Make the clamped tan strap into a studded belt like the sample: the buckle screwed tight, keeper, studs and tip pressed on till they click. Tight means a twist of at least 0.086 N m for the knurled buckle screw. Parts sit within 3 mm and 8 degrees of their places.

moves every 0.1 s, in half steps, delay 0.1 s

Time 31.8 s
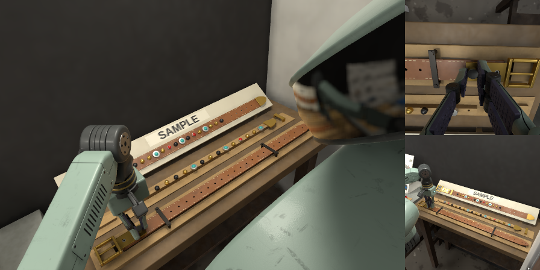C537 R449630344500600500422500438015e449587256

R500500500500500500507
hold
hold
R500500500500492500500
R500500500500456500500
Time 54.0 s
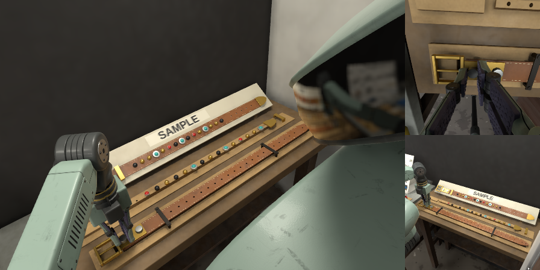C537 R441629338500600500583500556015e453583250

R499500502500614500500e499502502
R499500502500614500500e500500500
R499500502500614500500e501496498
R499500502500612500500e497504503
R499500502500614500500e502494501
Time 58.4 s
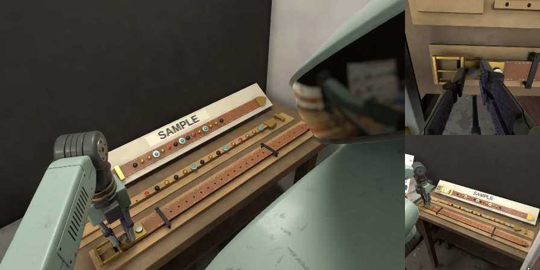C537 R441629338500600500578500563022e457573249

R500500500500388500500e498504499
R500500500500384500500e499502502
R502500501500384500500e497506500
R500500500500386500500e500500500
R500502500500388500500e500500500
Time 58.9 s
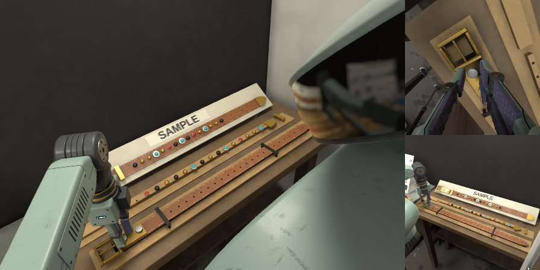C537 R441629338500600500487500599022e457574249

R500502500500410500500
R500502500500454500500
hold
R500500500
R500500500500502500478
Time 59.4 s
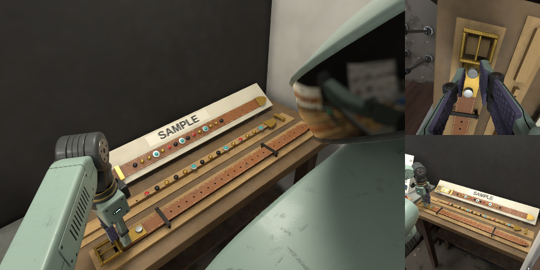C537 R441629338500600500425500567022e458572249

hold
hold
hold
hold
hold
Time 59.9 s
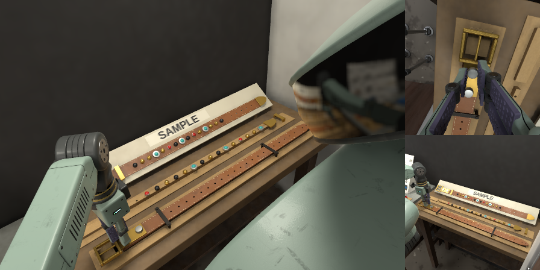C537 R441629338500600500426500567016e458572249

hold
hold
R500500500500524500500
R500500500500566500500e483534504
R500500500500600500500
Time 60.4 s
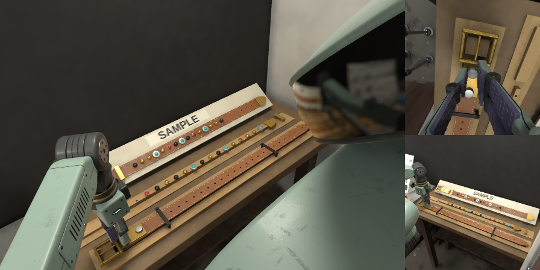C537 R441629338500600500427500568015e458573249

R500500500500614500500
R500500500500614500500
R500498500500616500500e492522501
R500498500500616500500e496512502
R500498500500614500500e503494500
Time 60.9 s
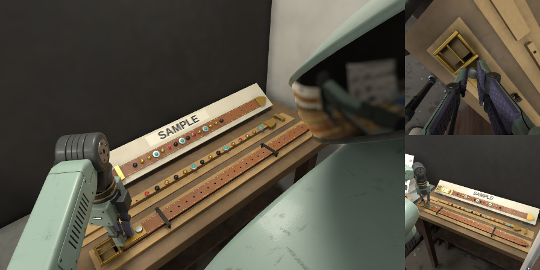C537 R441629338500600500506500600015e453583250

R500498500500614500500e500500500
R500498500500616500500e499500502
R500498500500614500500e499500502
R500498500500612500500
R500498500500612500500e500500500
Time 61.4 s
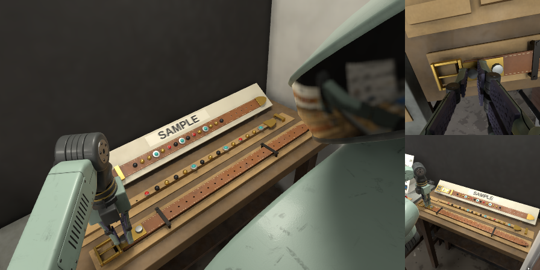C537 R441629338500600500593500537015e453583250

R500498500500614500500e501498498
R500498500500612500500e504486501
R500498500500614500500
R500498500500612500500e500496503
R500498500500614500500e499498504
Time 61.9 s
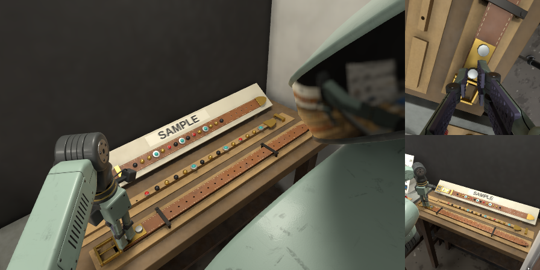C537 R441629338500600500586500450015e453584250

R500498500500612500500e504488498
R500498500500612500500e500498500
R500498500500614500500e500500500
R500498500500614500500e500500500
R500498500502614501500e503494500
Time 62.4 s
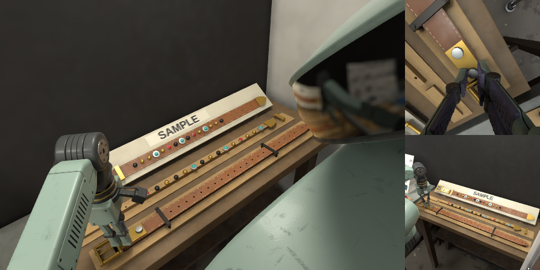C537 R441629338501600500493500400015e453583250

R500498500502616501500e503496497
R500498500500588500500
R500498500500544500500
R500498500500512500500
hold
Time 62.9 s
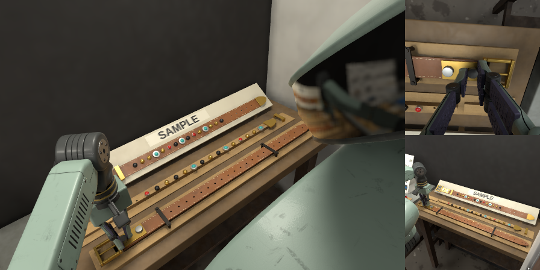C537 R441629338500600500424500435015e453584250

hold
R500498500500500500515
R500498500500500500507
hold
hold
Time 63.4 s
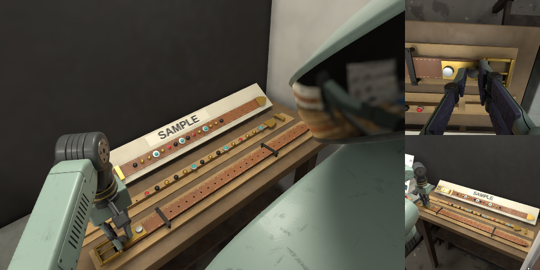C537 R441629338500600500423500436022e453584250

R500500500500476500500
R500498500500432500500
R500498500500400500500e518454497
R500498500500388500500
R499500502500388500500
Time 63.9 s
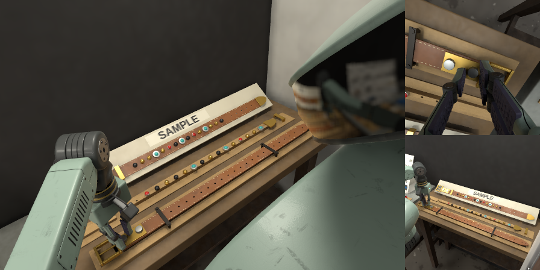C537 R441629338500600500446500416022e455579250

R499500502500386500500e508482499
R498500499500386500500e506490500
R498500499502386501500e500504497
R498500499500386500500e503496497
R500500500500386500500e498504499
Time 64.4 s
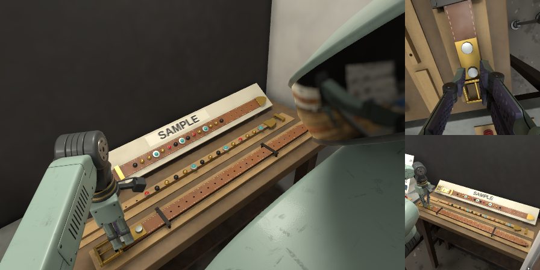C537 R441629338500600500551500414022e457573250

R500500500500386500500e503494500
R500500500500386500500e498504499
R501500498500388500500e498506499
R500500500500386500500e498506499
R500500500500386500500e500500500
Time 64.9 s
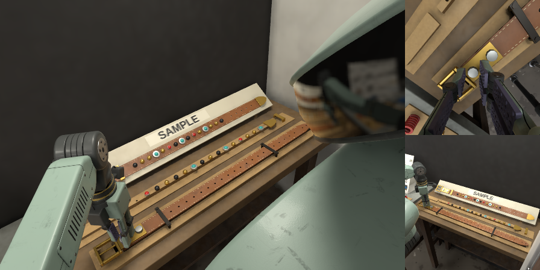C537 R441629338500600500599500488022e457574249

R500500500500386500500e500500500
R501500498500388500500e501500498
R501500498500386500500e502498501
R500500500500388500500e502496501
R500500500500386500500e500500500
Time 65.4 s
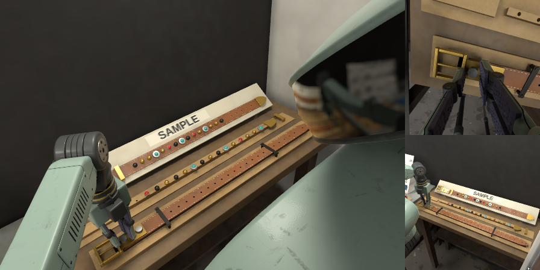C537 R441629338500600500555500583022e457573249

R500500500500384500500e500500500
R500500500500386500500e500500500
R500502500500386500500e496508502
R500502500500388500500e499502502
R502502501500410500500
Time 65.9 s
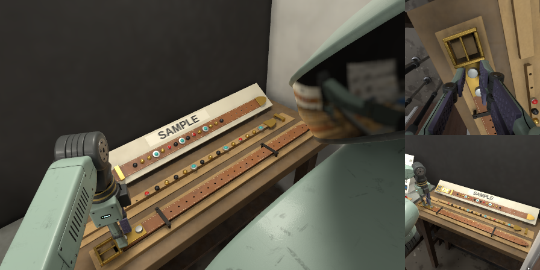C537 R441629338500600500468500595022e457574249

R500502500500452500500
hold
R500500500
R500500500500500500478
hold
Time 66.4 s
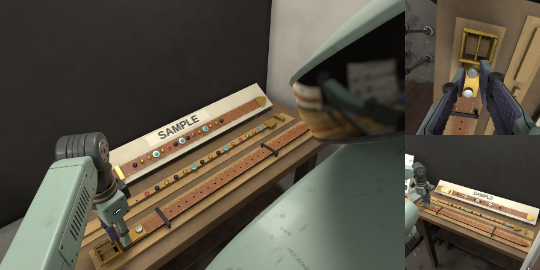C537 R441629338500600500426500567022e458572249

hold
hold
R500500500
hold
hold
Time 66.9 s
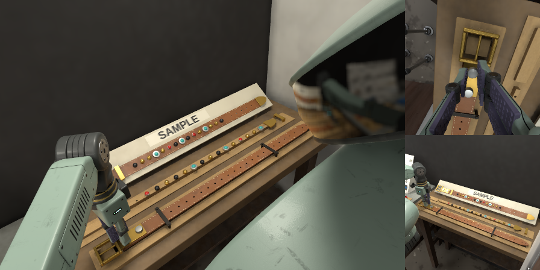C537 R441629338500600500426500567015e458572249

hold
R500500500500524500500
R500500500500568500500
R500500500500602500500
R500500500500612500500
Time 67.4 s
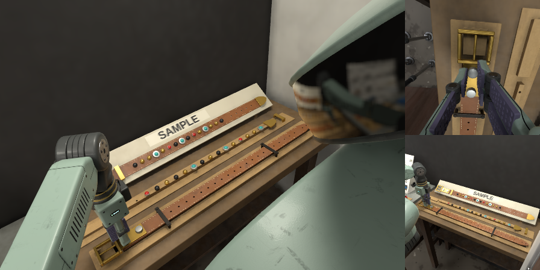C537 R441629338500600500441500581015e457574249

R500500500500612500500
R500500500500614500500e486534504
R500500500500614500500e493516502
R500500500500612500500e499502502
R500500500500614500500e502496501
